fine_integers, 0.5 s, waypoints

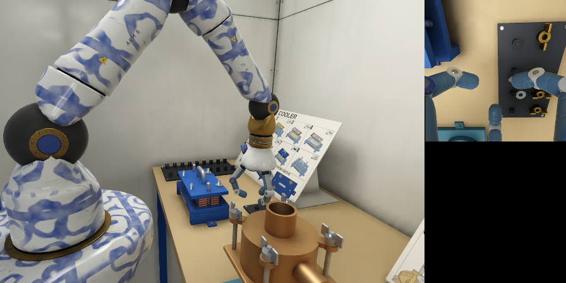R 503 -40 919, -1 1 -100, 67 -74 -1, 46, tips 0 -31 133, 27 15 133, -27 15 133. Base. Camera 53 -462 1232, 56 79 -25, 82 -57 2
50304,-4027,91947,-29194,-11314,125,4623,0,-3091,13276,2715,1537,13268,-2712,1549,13261,0,0,0

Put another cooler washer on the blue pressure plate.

52073,-7172,87503,-30188,-8651,20,4623,0,-3058,13279,2737,1540,13260,-2718,1560,13253,0,6,1
